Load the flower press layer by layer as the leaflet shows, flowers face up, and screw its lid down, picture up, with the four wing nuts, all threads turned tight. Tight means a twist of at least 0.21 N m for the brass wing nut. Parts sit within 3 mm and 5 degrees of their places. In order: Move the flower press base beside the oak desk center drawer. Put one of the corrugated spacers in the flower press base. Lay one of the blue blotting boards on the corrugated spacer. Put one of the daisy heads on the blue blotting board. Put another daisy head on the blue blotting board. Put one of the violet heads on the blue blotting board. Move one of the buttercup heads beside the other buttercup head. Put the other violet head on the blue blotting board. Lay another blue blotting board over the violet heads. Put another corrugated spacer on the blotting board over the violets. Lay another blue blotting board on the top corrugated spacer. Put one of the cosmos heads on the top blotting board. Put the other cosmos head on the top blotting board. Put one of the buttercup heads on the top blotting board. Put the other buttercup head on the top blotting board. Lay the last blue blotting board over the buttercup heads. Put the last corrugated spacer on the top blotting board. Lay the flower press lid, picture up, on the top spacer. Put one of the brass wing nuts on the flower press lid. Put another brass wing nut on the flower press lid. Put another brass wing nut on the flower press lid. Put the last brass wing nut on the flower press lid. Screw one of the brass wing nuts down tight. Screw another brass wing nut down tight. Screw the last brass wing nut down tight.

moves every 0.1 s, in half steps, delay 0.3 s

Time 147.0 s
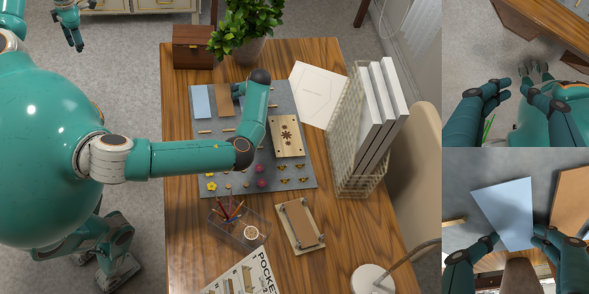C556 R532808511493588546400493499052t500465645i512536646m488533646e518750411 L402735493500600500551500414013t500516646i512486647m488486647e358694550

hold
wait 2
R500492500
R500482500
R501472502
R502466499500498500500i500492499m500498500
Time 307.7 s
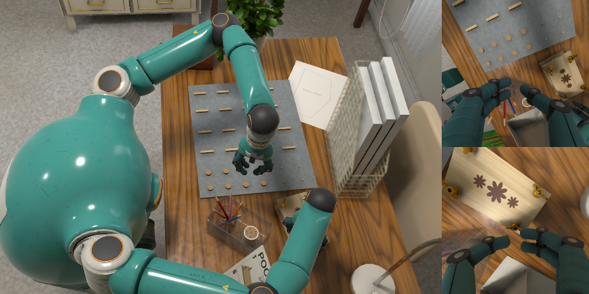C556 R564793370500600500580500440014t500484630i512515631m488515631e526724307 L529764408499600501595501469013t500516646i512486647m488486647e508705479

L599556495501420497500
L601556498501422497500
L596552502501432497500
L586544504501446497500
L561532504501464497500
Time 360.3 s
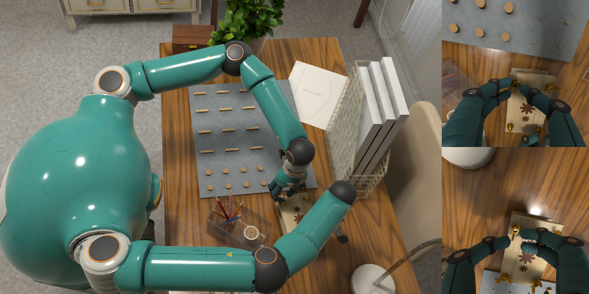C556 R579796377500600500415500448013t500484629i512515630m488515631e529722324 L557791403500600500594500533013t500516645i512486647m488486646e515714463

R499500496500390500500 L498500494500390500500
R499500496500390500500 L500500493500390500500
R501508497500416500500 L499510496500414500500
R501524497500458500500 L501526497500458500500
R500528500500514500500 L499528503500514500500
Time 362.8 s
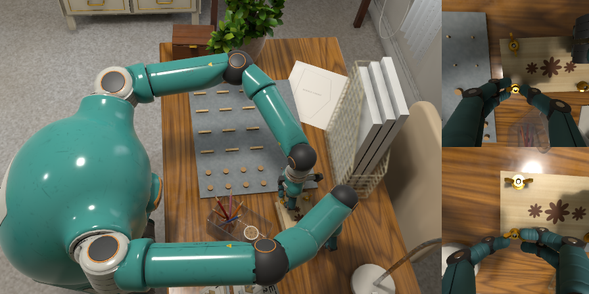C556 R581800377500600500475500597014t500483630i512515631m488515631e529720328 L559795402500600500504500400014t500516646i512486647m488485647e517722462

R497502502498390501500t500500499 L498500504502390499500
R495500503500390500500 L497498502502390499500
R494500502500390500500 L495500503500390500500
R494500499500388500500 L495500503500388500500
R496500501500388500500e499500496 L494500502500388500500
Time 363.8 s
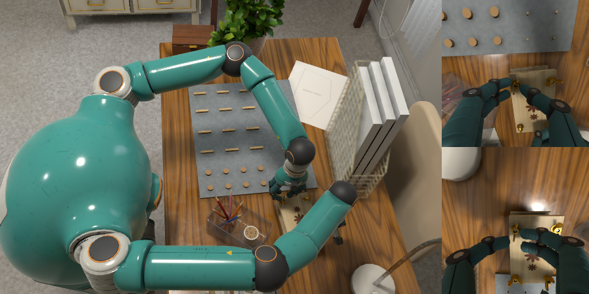C556 R579797378500600500403500476014t500484629i512515631m488515631e529721325 L557791403500600500600500503014t500516646i512486647m488485646e516715463

R498498494500390500500 L499500496500388500500
R499500496500390500500 L499500496500388500500
R501500494500390500500 L498500494502390499500
R502500496500412500500 L499500496503414501500e499482484
R501500497500456500500 L499500498501456502500
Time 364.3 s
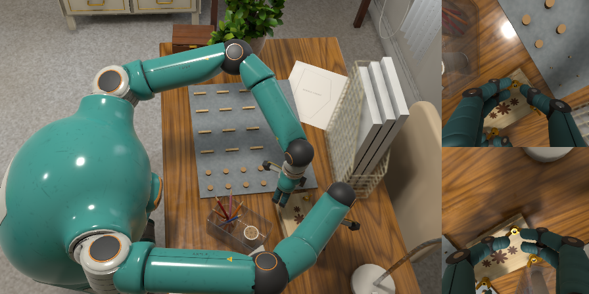C556 R578797376500600500480500402014t500484629i512515631m488515631e528723322 L556791402500600500540500592014t500516646i512486647m488485646e515710461

hold
hold
hold
R500516500 L502518499
R500530500500508500500 L502532499499508498500
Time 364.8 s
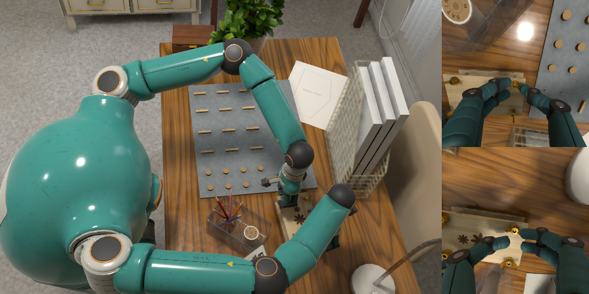C556 R578797375500600500539500408014t500484629i512515631m488515631e529725321 L556791402500600501481499598014t500516646i512486647m488485646e515707458

R499526503500546500500 L499526503500546500500
R499508506500588500500e501494509 L499508506500588500500
R500500507500608500500e500488510 L502500506498608501500
R500500507500612500500 L502500506498612501500m500501500
R502500506500612500500t500500501 L503500505498614501500
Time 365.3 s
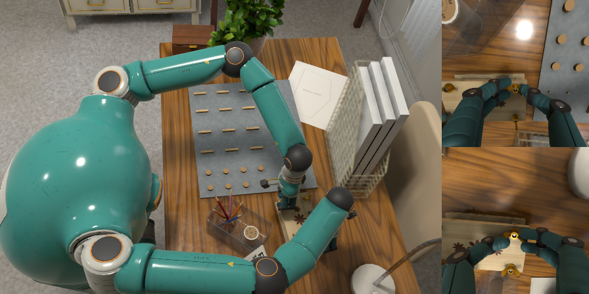C556 R578801376500600500525500403014t500484629i512515631m488515631e529727321 L556796402500600501495499600014t500516645i512486647m488485646e516710458

R503500505500614500500 L505502504500614500500
R503500505500614500500 L504500502500612500500
R505500504500614500500 L504500502498614501500m500501500e501510504
R507500503500612500500i500501500 L506500501498614501500
R506500501500612500500 L506500498498612501500
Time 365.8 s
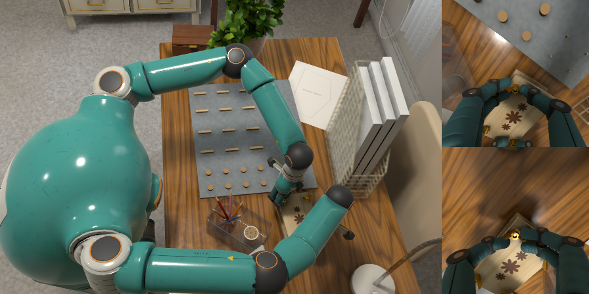C556 R578801377500600500439500421014t500484629i512515631m488515631e529725324 L556796403500600500577500564014t500516645i512486647m488485646e516715462

R504500499500612500500e498488508 L506502498500612500500m500501500
R504500499500612500500 L505500497499614498500
R506500498502612499500 L504500495497612499500
R505500497502612499500t500501500i500499500 L502500496498612501500
R504500495500612500500 L502502496500614500500e503506493
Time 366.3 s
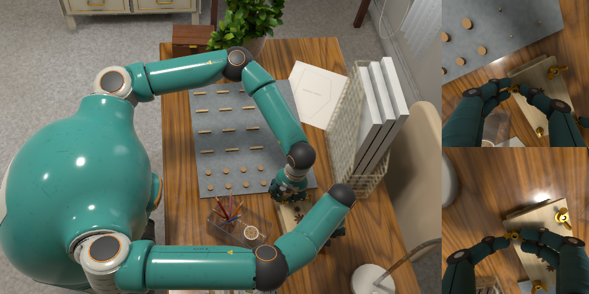C556 R580801378500600500403500525014t500484630i512515631m488515631e529723326 L558796403500600501590501456014t500516646i512486647m488485647e516719462

R502498496501604502500 L501498494500604500500
R501484497500562500500 L501482497500560500500
R500470500500508500500t500500499 L500470500500508500500
R498474504500450500500 L499474503500452500500
R498492504500410500500 L498492504500410500500
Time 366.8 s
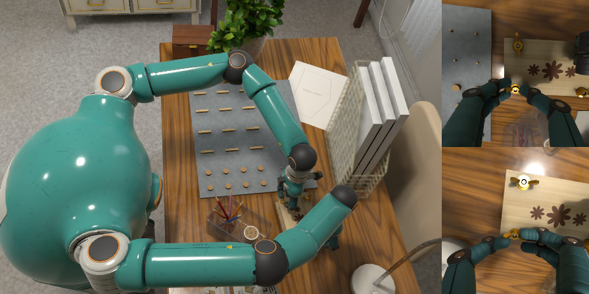C556 R581801377500600500470500595014t500484630i512515631m488515631e529721328 L559796402500600500509500400014t500516646i512486647m488485647e517721462

R497502502500392500500 L499500506500392500500
R497502502500390500500 L498500504502390499500
R494500502500390500500 L495500503502388499500e497482499
R494500502500390500500 L494500502500388500500
R494500502499390498500e502500499 L494498502500390500500
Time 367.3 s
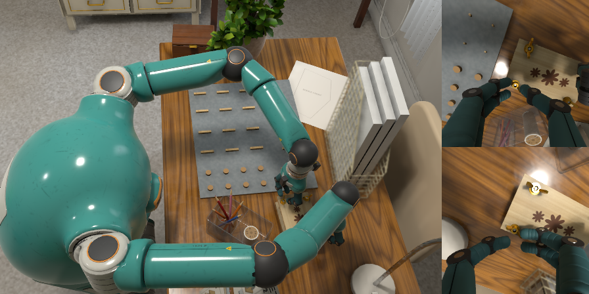C556 R581797377500600500430500571014t500484629i512515631m488515631e528720327 L559791403500600500553500415013t500516646i512486647m488485647e516718463

R494502499499388498500 L494500502500388500500
R494500499500390500500 L496500501502390499500
R495502496498390501500 L494502499501390502500
R497500495500388500500 L497500495500390500500
R497500495500390500500 L498500497502390499500e496478491
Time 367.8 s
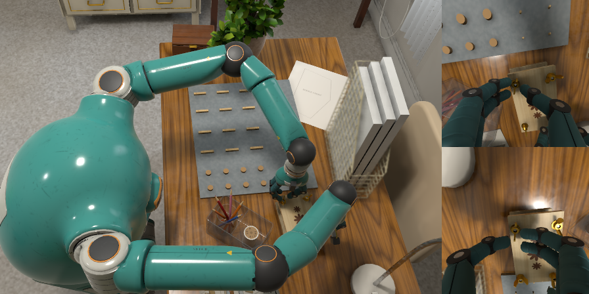C556 R579797378501600500403500476014t500484629i512515631m488515631e528721325 L557791403500600500600500503013t500516646i512486647m488485647e516714463

R498500494500390500500 L497498495502388499500
R498500494500390500500 L497498495500388500500
R501500494500388500500 L498500494500388500500
R501502494500396500500 L499504496500396500500
R501516497500434500500 L501518497500436500500
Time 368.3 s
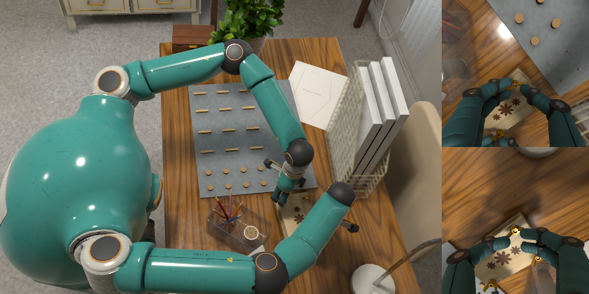C556 R578797377500600500470500405014t500484629i512515631m488515631e529724322 L556791403501600500550499587013t500516646i512486647m488485647e515710460

R500528500500484500500e501508504 L500530500500484500500
R499524503500544500500 L499524503500542500500
R499508506500588500500 L501510504498588501500
R499500506500608500500 L501500504498608501500m500499500
R502500506500612500500t500500501 L502500506500612500500e503514508
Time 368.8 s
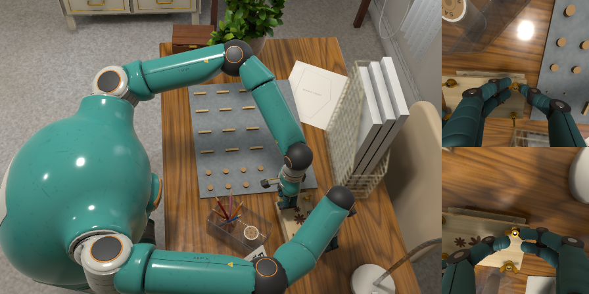C556 R578800375500600500537500407014t500484629i512515631m488515631e529727321 L556795402500600500483500599013t500516646i512486647m488485647e515709458

R502500506500612500500 L503500505500614500500
R503500505500612500500 L502500503500614500500
R503500505500612500500 L504502502498612501500
R505500504500614500500t500499500 L506502501498614501500
R507500503500614500500i500500499e499488513 L506500501498612501500e501510502
